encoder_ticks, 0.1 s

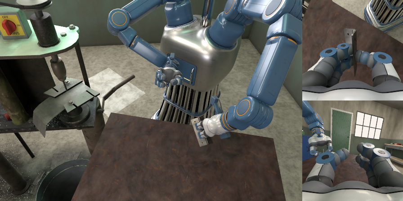R joints 20 93 30 119 124 91 -153, 443 111 201, 78 52 36, 53 -84 6, 14, tips 0 -19 115, 15 18 117, -15 18 117. L joints 34 51 10 71 3 67 -55, 511 324 142, -5 -55 -83, -90 39 -21, 0, tips 0 15 106, 15 -4 110, -15 -3 110. Torso joints 113. Camera 1000 496 771, -54 -46 -71, -64 77 0
2281,3103,2388,3405,3464,3087,311,14,0,-19,115,15,18,117,-15,18,117,2441,2627,2167,2861,2080,2807,1425,0,0,15,106,15,-4,110,-15,-3,110,113

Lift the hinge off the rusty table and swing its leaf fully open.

2272,3112,2392,3396,3469,3086,308,14,0,-20,116,15,18,118,-15,18,118,2465,2614,2167,2885,2188,2819,1575,0,0,8,102,15,5,102,-15,5,102,113
